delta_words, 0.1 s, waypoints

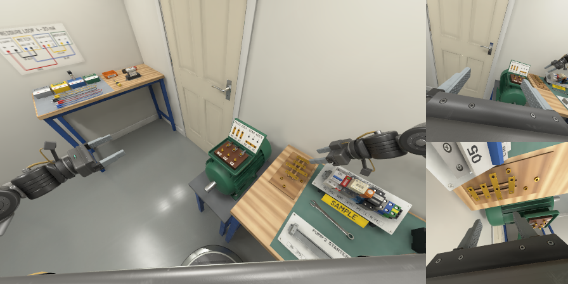R 458 504 377, -33 84 43, -73 6 -68, 68. L -366 396 346, 68 7 73, 74 -4 -67, 110. Camera 658, 0 74 68, 100 0 0

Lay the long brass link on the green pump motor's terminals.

R down 51 away 7 tipnear 9 ccw 3 tipright 4 close 3 L away 1
